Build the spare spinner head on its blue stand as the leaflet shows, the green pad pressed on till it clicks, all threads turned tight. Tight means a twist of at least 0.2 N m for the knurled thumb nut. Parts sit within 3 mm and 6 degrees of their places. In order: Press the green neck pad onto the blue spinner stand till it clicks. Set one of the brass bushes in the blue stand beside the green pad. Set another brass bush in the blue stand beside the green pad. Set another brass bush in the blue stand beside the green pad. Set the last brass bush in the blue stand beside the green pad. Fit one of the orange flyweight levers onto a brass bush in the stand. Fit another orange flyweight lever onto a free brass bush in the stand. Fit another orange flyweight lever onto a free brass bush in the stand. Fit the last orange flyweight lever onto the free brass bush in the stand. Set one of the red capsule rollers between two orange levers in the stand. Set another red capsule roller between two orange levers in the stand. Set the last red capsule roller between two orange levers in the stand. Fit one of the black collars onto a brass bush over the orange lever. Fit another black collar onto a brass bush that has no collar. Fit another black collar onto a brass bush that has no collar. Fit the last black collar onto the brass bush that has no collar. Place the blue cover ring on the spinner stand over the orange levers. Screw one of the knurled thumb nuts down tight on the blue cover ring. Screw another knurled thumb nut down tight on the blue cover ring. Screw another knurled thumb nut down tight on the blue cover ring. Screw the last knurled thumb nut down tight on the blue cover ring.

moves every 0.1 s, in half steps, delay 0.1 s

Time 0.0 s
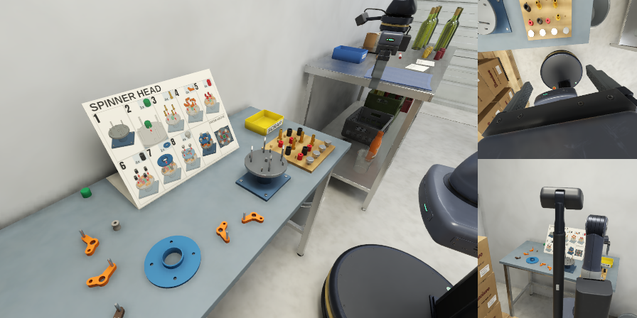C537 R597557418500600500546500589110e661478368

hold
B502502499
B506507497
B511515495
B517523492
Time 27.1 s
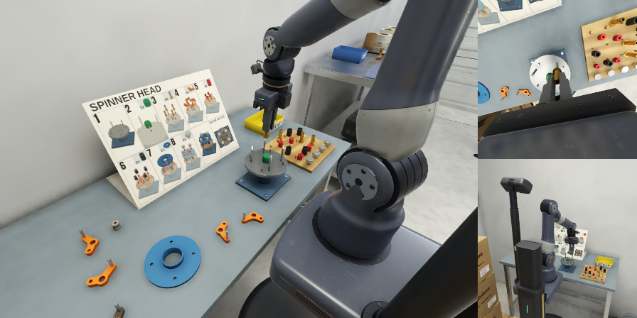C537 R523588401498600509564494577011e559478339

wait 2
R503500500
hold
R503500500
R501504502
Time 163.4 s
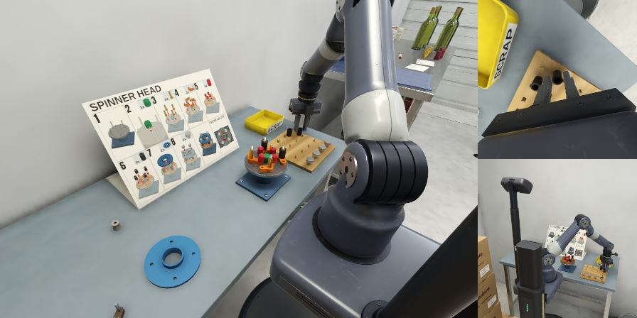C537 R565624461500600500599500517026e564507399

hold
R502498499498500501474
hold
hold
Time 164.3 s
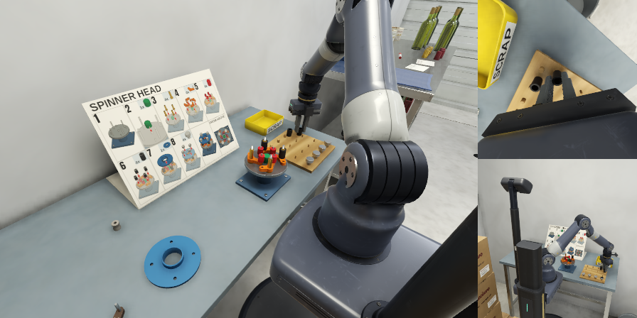C537 R565624461500600500599500517019e565508399

R499454493
R489438475
R476436452
R466442432
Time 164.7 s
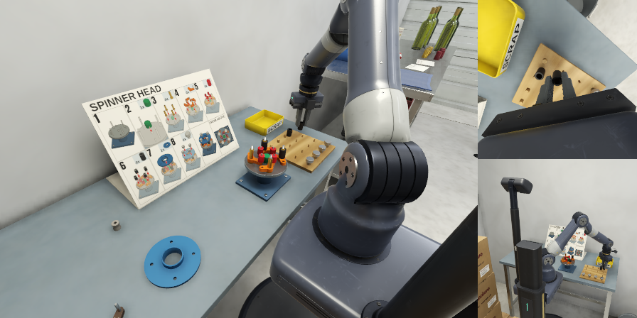C537 R563613456500600500599500517019e563500391

R460454418
R458464413
R456472414
R455472412
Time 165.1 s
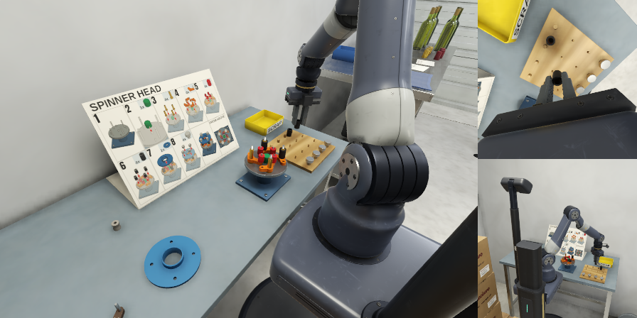C537 R554604438500600500599500517019e560489375

R456472414
R458472413
R457474411
R456474414
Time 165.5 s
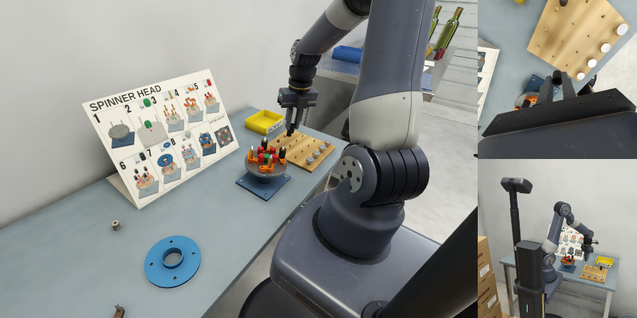C537 R544598419500600500599500517019e558482359

R456472414
R457472411
R458472413
R456472414
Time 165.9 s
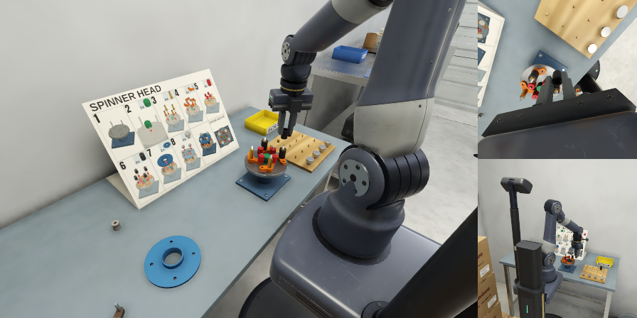C537 R534593401500600500599500517019e559478342

R458474415
R461482423
R466490432
R474504454
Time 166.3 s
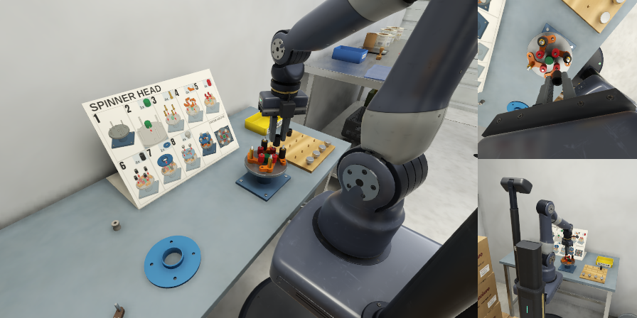C537 R526589384500600500599500517019e565478330

R485514473
R494512490
hold
hold
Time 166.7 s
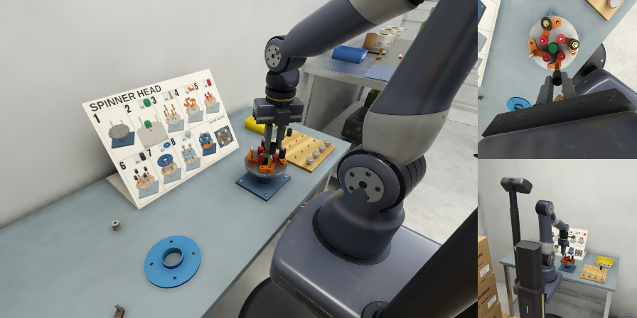C537 R524591380500600500599500517019e565478330

hold
hold
hold
R500500503
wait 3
R500510500500500494500
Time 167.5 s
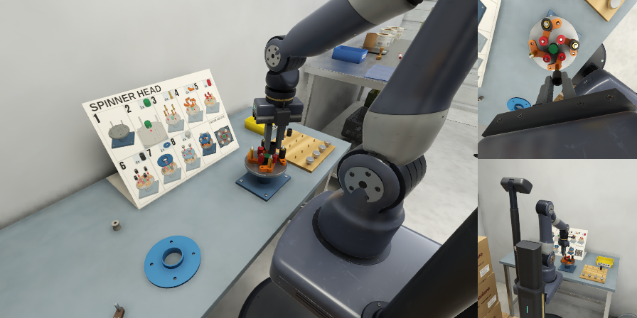C537 R524591380500600500599500517019e565478330

R500520500501500492500
R499522498500500494500
R499518498500500497500
R499512498
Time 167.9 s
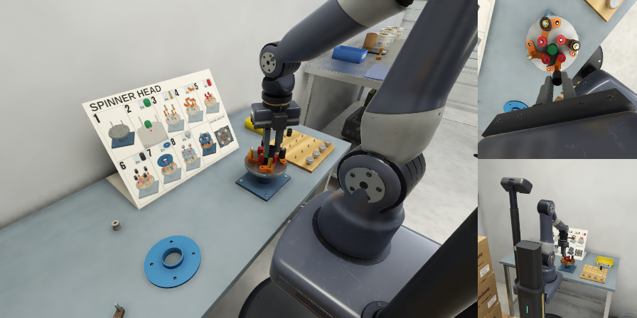C537 R524595380504600500599496517019e561478334

R500506500
R501504502
R504502505
R504502502
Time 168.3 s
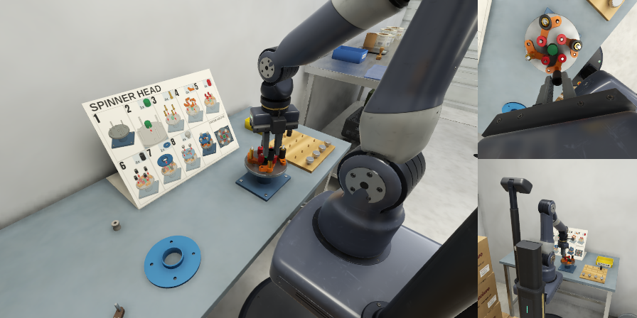C537 R524596380505600500598495517019e561478335

R504502499500500503500
R502500499
hold
R500500500
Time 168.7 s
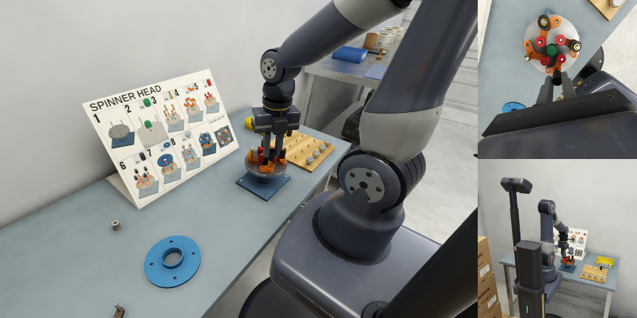C537 R524596380503600500599497517019e561478335

hold
R500502500
R501516502500500503500
R501532502500500506500
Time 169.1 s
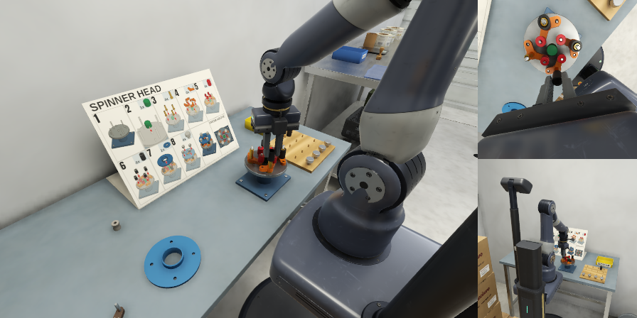C537 R524598380503600500599497517019e560478336

R500534500
R500524500500500503500
R500512500500500503500
hold
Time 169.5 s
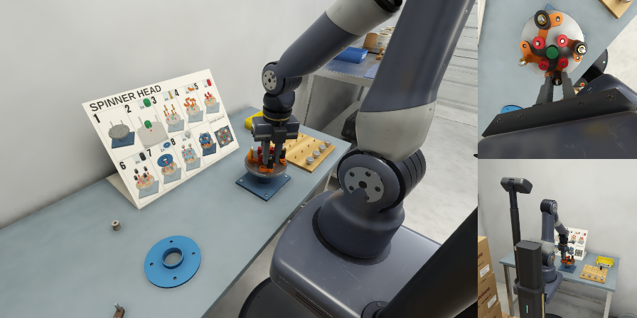C537 R524603380500600500599500517019e557478340

hold
hold
R501500502500500500510
R501500502500500500507
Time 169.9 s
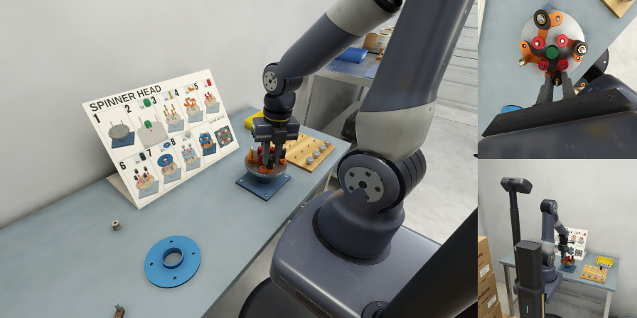C537 R524603380500600500599500517022e557478340

hold
hold
R500486500
R500462500
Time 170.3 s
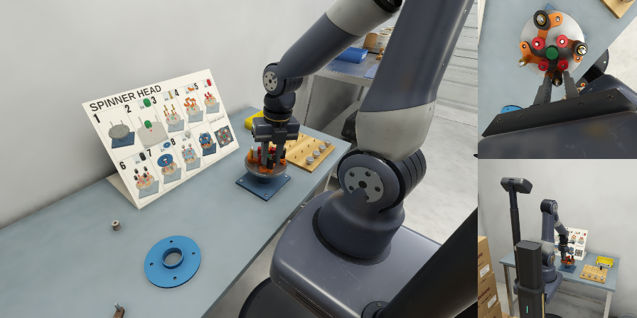C537 R524602380500600500599500517026e558478339

R509444516500488500500
R519438544500468500500
R528454573500452500500
R535482591500446500500
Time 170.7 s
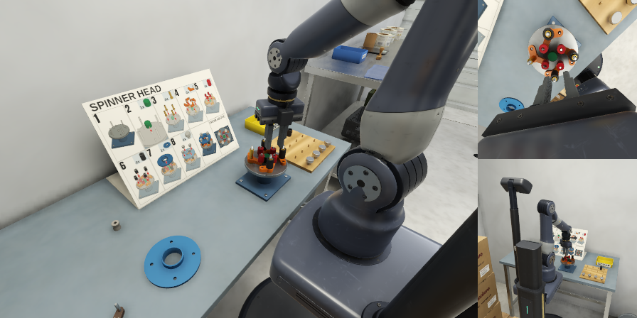C537 R527591389499600500593501537026e562478334

R538508601500444500500
R541520604502444499500
R538526601502446499500
R537526600502444499500
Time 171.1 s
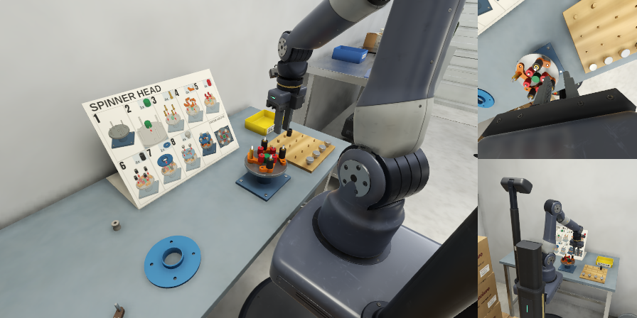C537 R536594411499600499570501571026e557480350

R538526601502444499500
R538526601502444499500
R537526600502446499500
R537528600503446500500
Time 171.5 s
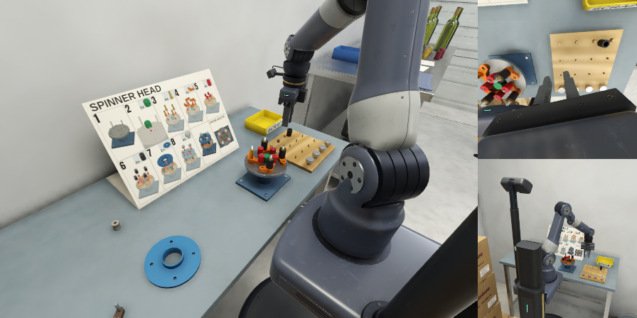C537 R544599432500600499536501593026e556486369

R538532598503444500500
R537540597502442499500
R532548585502446499500
R525558567502452499500
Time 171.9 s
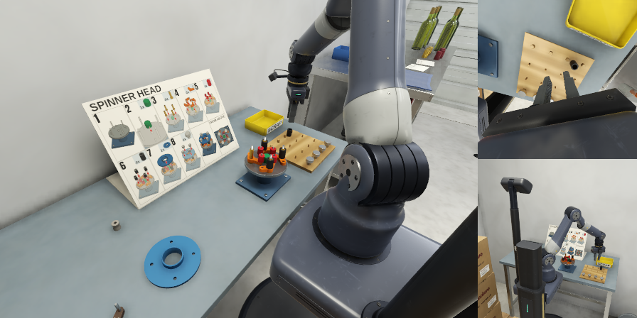C537 R552607452500600499496501600026e558496387

R516560544503462500500
R508552522503474500500
R504532507502486499500
R500514500
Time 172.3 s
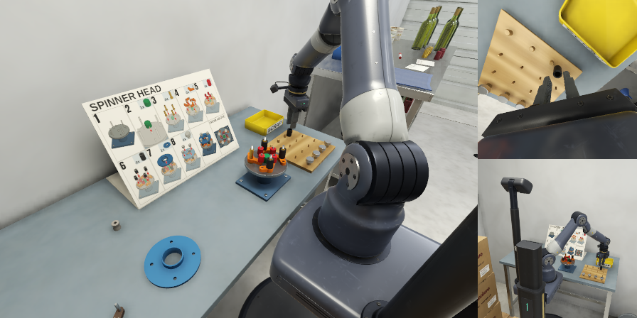C537 R555618459500600500475501597026e559504395

hold
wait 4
R500498497
hold
hold
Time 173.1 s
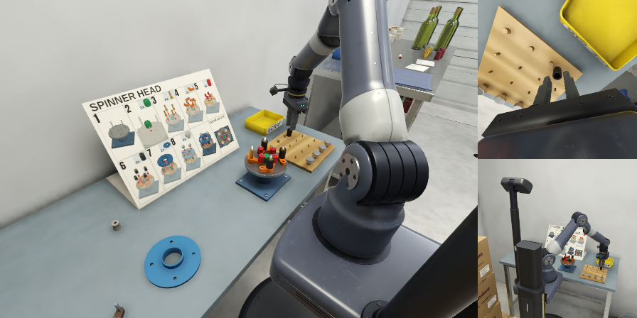C537 R555618459501600500474500597026e559504395

hold
R499514498
R500526500500500503500
R502528499
R502518499
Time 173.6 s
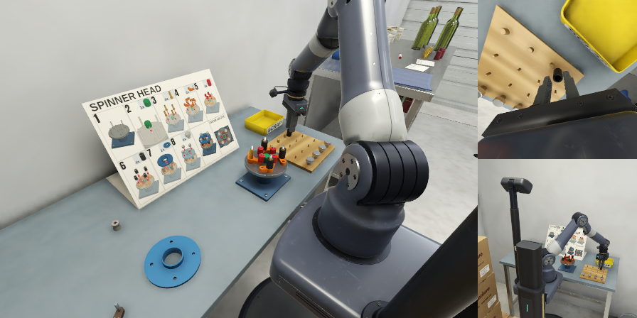C537 R554622459500600500474500597026e559506397

hold
hold
R500498500500500500474
R500500500
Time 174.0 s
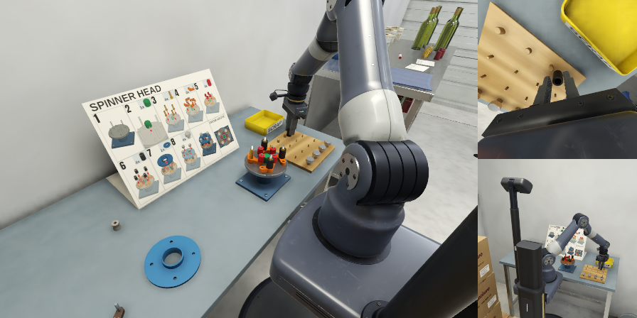C537 R554624458499600500474500597024e559506398

hold
hold
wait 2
R500478497
R498452494
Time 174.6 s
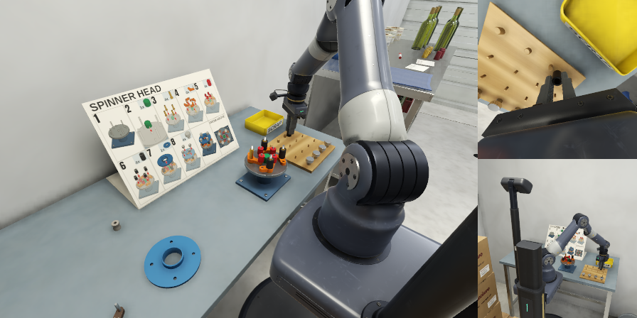C537 R554624459499600499474500597018e559506397

R489432481
R478426461
R467432442
R457444427
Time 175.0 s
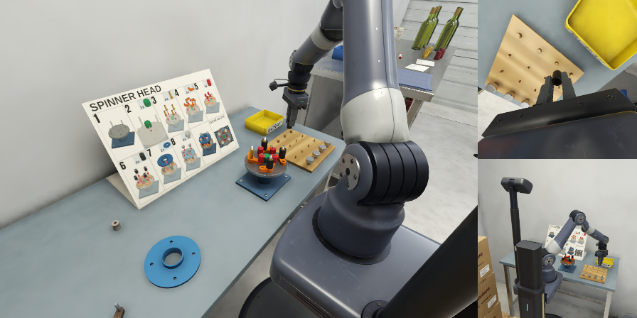C537 R551609453499600500474500597018e558496386

R450458419
R449466418
R449472418
R449474415
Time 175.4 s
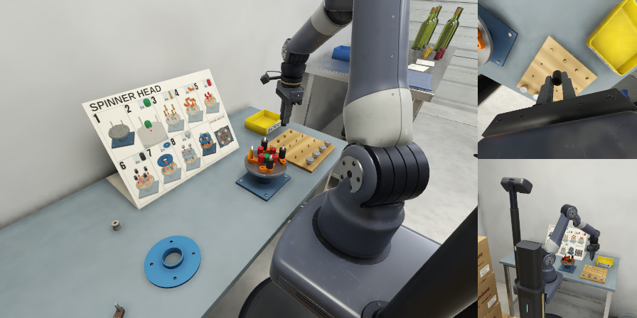C537 R540601436500600500474500597018e554487371

R447472412
R448472416
R446472414
R448474413
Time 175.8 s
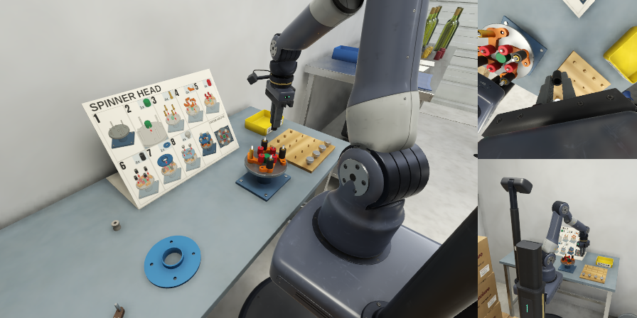C537 R528595418500600500474500597018e553481355

R449474415
R450474419
R453480425
R459488433
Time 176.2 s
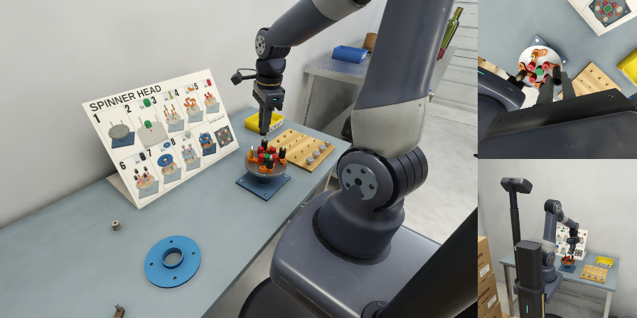C537 R517589400500600500474500597018e555479343

R471504454
R482516473
R493514488
hold
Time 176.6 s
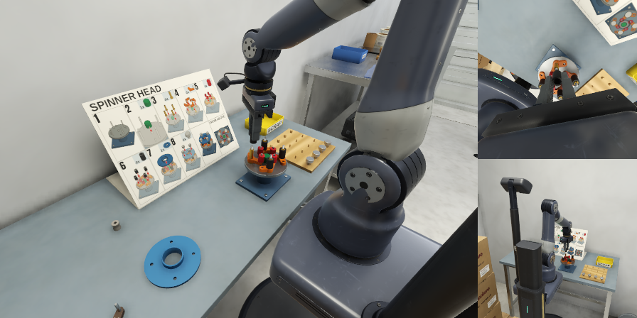C537 R512591391500600500474500597018e555479341

hold
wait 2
R500500503
hold
hold
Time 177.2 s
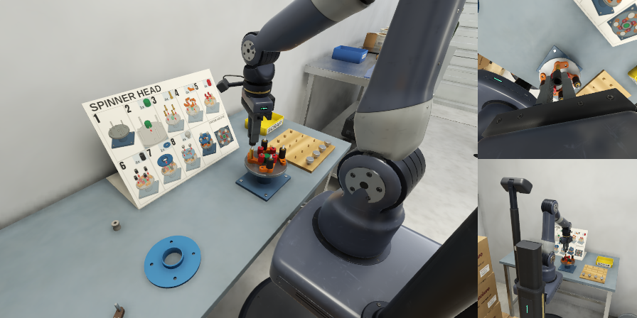C537 R511591391500600500474500597018e555479342

hold
R503510500504500499500
R502518499508500501500
R500520500
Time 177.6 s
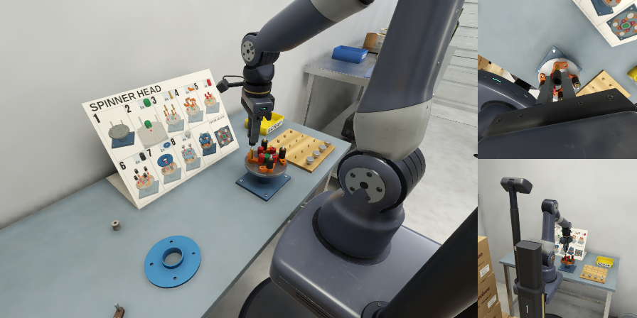C537 R512592391500600502475498597018e554479342

R502518499504500502500
R503512500
R503506497
R500504500
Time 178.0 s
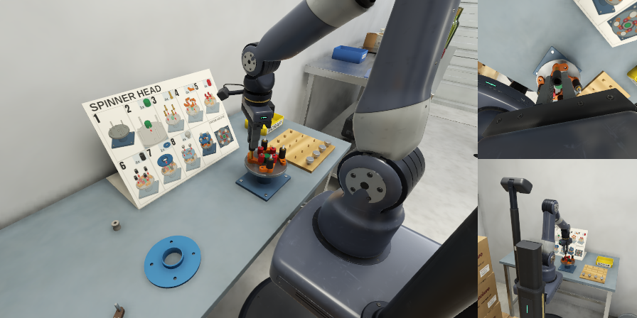C537 R512596391499600505475495597018e554479343

R497502503
R500504503499500498500
R503502503497500500500
R504500502497500500500
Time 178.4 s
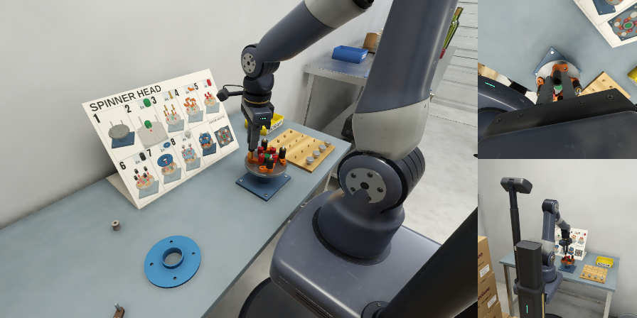C537 R512596391499600504474496597018e553479344

hold
hold
R500516500499500498500
R500534500496500498500
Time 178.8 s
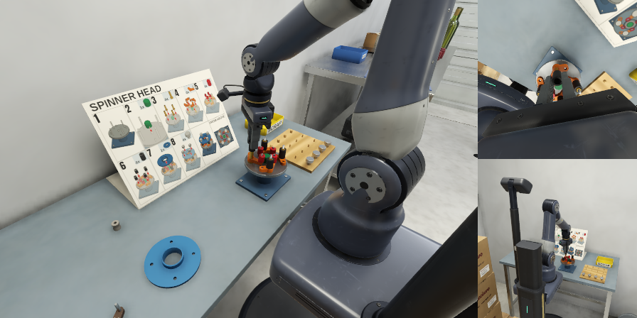C537 R512597391499600503475497597018e552479345

R500534500494500500500
R502526499
hold
hold
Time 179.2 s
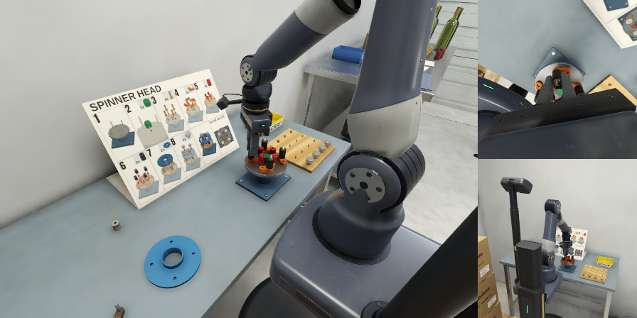C537 R512603391500600500475500597018e548481349

R500500500
R500500500499500498500
hold
hold
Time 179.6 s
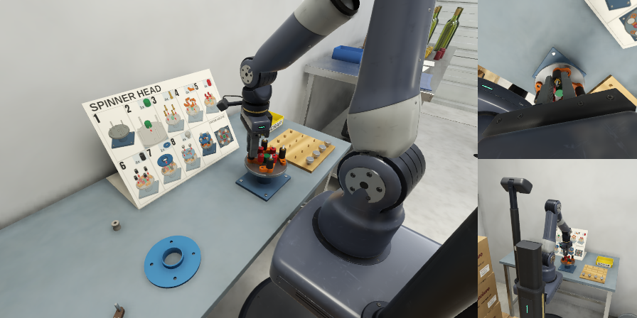C537 R512603391501600499475501597018e548481350

R501500502500500500510
R501500502500500500507
hold
R502500499
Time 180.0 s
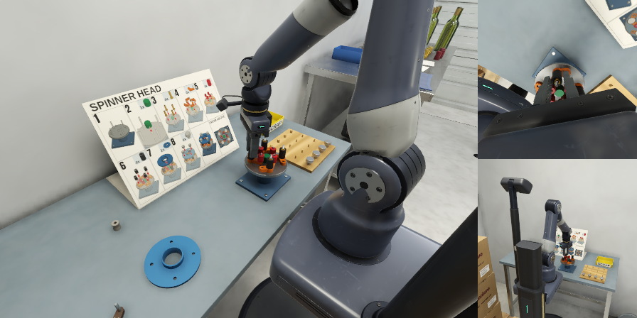C537 R512603391501600499475501597025e548481350

R502496499
R502476499
R499454498
R493434488
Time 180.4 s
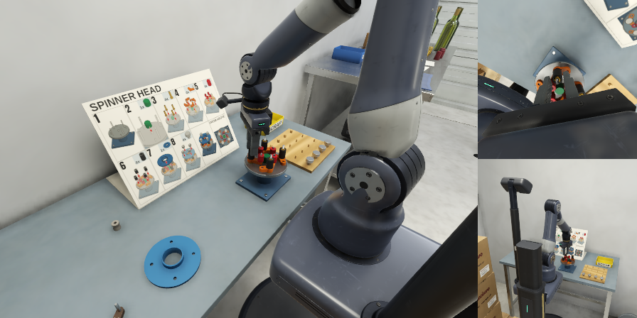C537 R512599391501600499475501597025e551480346

R482428473500498500534
R466450447500496500500
R452480428
R449512420500498500500
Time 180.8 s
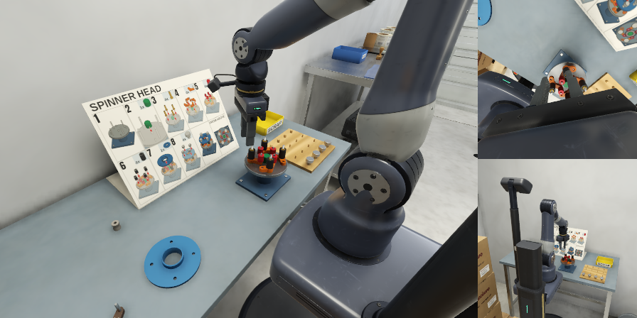C537 R505588380501600500473500596044e556478338

R449530420498496501500
R449538420498496501500
R449540420
R447540422498498501500
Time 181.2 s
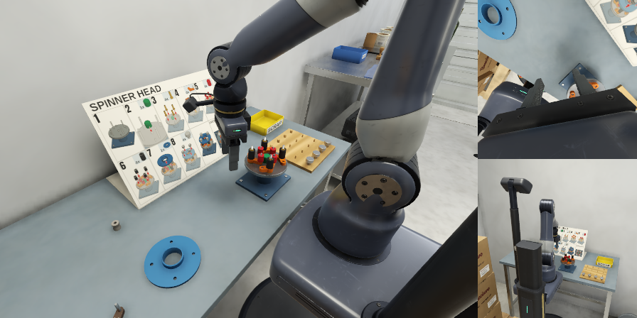C537 R493595364501600500471500596059e549479338

R447542422498496501500
R449542420
R450540422498498501500
R449540420498496501500
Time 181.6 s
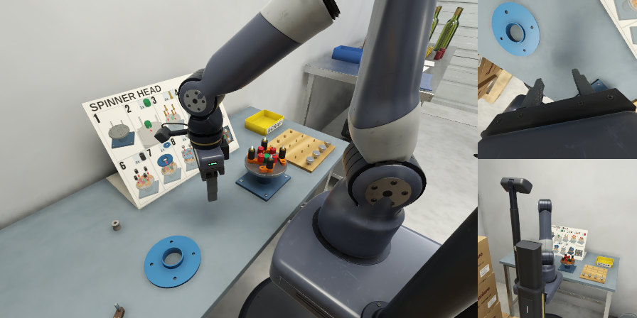C537 R482604346501600500469500595059e537482336

R450540425
R451546426498498501500
R452550428498498501500
R461550438498498501500
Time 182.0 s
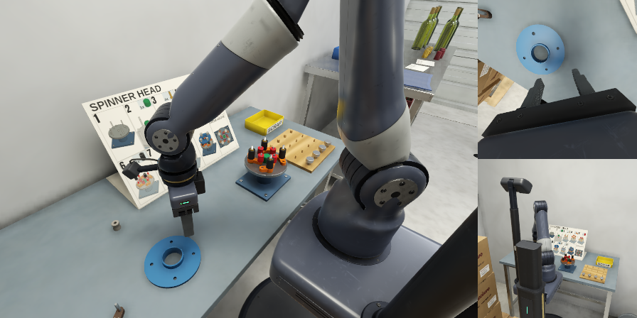C537 R471613331501600500467500594059e522488331

R470552452498498501500
R482546473
R493536488500498500500
R496518495
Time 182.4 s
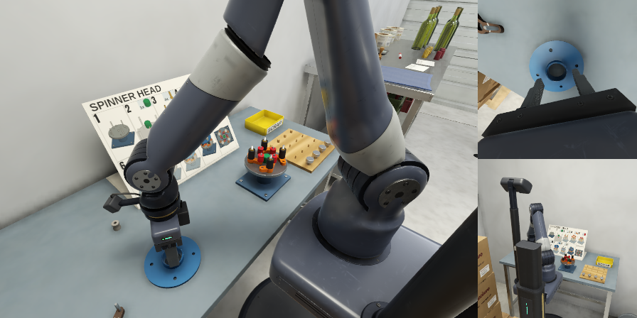C537 R466623323501600500466500594059e512494327

hold
R501500502
hold
hold
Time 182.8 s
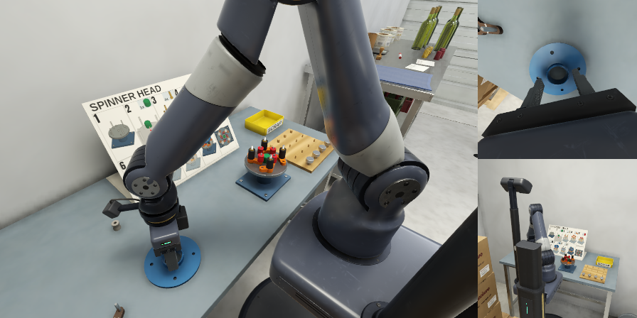C537 R466624323501600500465500594059e511494327

hold
R501510502
R501522502
R503524503
R504516502
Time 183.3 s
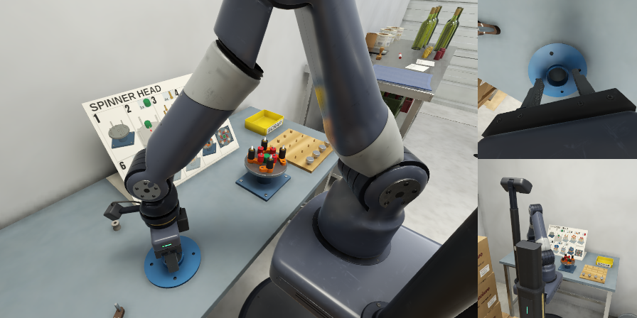C537 R465627323501600500465500594059e509496327

R503508500
hold
hold
R501498502498500501460
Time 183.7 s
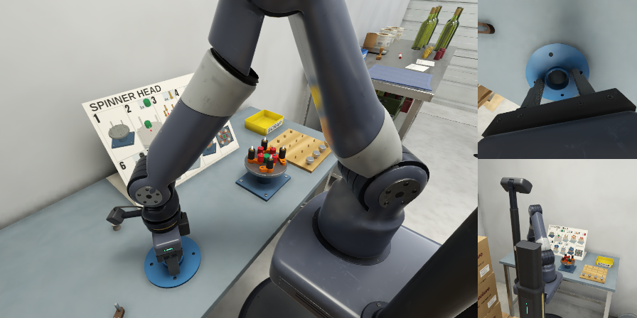C537 R466629323501600500465500594059e508497327

R501500502498500501460
R501500502500500500460
R501500502500500500460
R503500500501500502490
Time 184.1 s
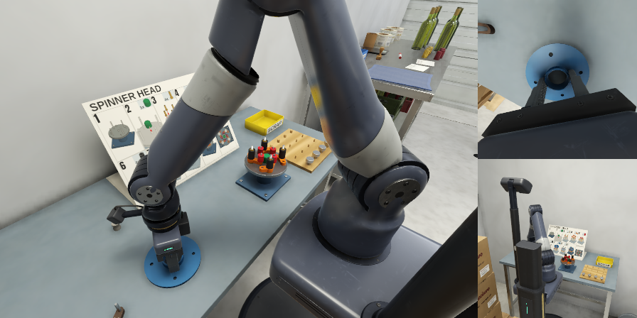C537 R466629323500600500465500594046e508497327

R503500500501500502490
R503500500500500500490
R501500502
hold
